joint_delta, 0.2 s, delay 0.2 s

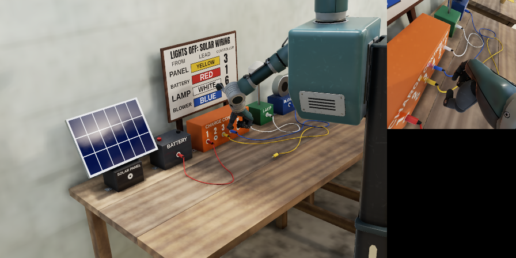R joints 72 55 -109 75 51 -65 155, 567 -445 84, 37 7 -93, -26 -95 -17, 13, tips 17 27 107, 17 67 108, 6 43 74, -10 40 66, -21 39 59. Torso joints 838. Base. Camera -241 1016 770, 53 -76 -37, -83 -54 -8

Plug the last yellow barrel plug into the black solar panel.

R505501494500503502499501t500499500i499499500m500500499r500500500l501500500 B500500500
